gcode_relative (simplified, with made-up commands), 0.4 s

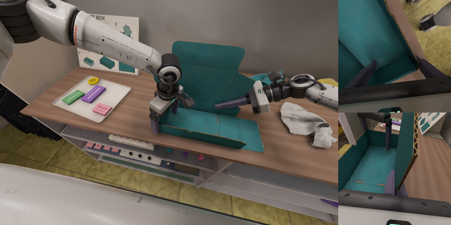R 538 -126 59, 2 82 -57, 100 -3 0, 2. L 436 91 23, 4 7 -100, -90 43 0, 120. Base. Head 11 52. Camera 144 15 463, 61 12 -78, 20 -98 0

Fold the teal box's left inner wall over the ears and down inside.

T1 G91 G1 X0.0 Y0.0 Z0.0 A0.0 B0.0 C0.0 S0.0
T2 G91 G1 X17.0 Y8.9 Z-0.5 A1.7 B-0.6 C-30.2 S48.6
